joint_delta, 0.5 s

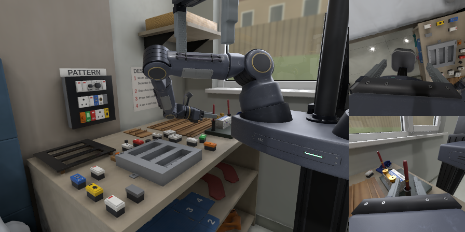R joints 23 77 -67 104 0 66 130, 5 -458 883, -93 32 -19, 32 95 0, 36. L joints -42 36 -5 73 -13 84 41, 445 -34 1147, 0 0 -100, 0 -100 0, 110. Torso joints 552. Base. Camera 680 239 1093, -53 -82 -21, -84 54 -3

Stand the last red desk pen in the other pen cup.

R477480485490491538493500 B500500500
